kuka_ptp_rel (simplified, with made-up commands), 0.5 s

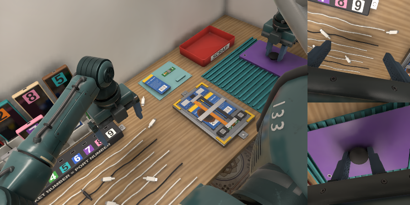R joints 41 82 -60 100 -99 72 -73, 375 -466 29, 1 0 -100, -100 0 -1, 36. L joints 80 37 -83 101 82 -93 63, 458 144 128, 0 0 -100, 0 -100 0, 110. Torso joints 398. Base. Camera 64 247 655, 57 -32 -76, -63 -76 -16

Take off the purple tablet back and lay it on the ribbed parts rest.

R: PTP_REL {A1 -0.29, A2 0.10, A3 -0.15, A4 0.16, A5 -0.30, A6 -0.74, A7 0.21}
R: GRIP(54.1)
L: PTP_REL {A1 0.03, A2 0.09, A3 0.03, A4 0.15, A5 0.02, A6 -0.02, A7 0.06}
